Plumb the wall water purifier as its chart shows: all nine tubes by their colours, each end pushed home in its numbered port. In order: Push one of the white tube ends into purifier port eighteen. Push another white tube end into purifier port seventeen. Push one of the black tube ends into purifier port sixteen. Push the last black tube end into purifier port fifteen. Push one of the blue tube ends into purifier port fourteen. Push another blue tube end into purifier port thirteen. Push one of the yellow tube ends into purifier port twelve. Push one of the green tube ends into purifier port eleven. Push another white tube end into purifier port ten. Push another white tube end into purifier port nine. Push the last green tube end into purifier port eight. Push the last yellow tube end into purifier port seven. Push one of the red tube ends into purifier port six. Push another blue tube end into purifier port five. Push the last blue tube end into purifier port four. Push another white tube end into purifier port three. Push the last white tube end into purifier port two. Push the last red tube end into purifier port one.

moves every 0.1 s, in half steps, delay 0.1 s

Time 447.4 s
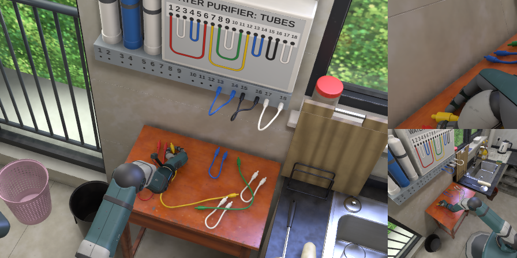C552 R498912551475542587596502527006t516532624i516561625m506544566e465818453

hold
Ri499504500
Rt499498500
Ri498504500
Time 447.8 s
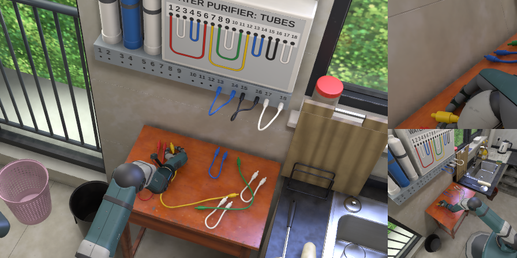C552 R498912551475542587596502527009t516529624i516562625m506544566e465819453

Ri498504501
hold
Rt499500501i499502501m500499508
Rt500505499i500498499m500499506
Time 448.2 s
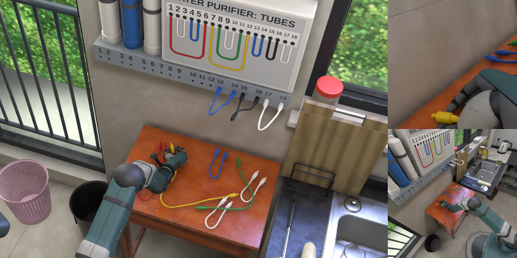C552 R498912551475542587596502527011t516527624i516563625m506544567e465819453

Rt500510498i501494498m500500501
Rt500507499i500495499m500500497
Rt500502500i500498500m500500497
R500502500t499497501i499503501m500500497
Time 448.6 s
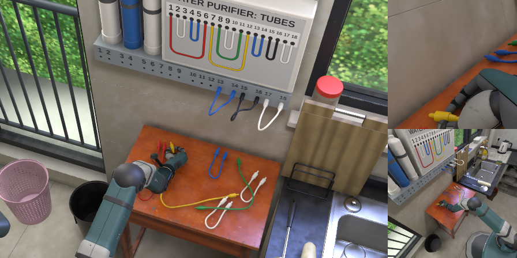C552 R498912551475542587596502527004t516533623i516560624m507543569e465819453

Ri499502501m500501499
Rm500500501
R499500502m500500503
R496496505m500500503
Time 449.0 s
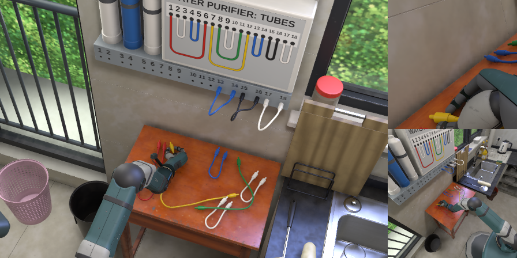C552 R498912551475542587596502527006t516531624i516560624m507543568e465818453

R495498504m500500503
R496504502t500497500i500505500m499500505
R499506502500500500500i500504500m499500503
Rm499500504
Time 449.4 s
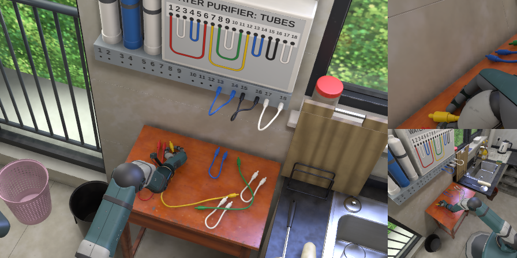C552 R497912551474542587596502527009t516529624i516563625m506543573e464818453

Ri499504501m500501503
Rt499499501m500501503
hold
Ri499503501
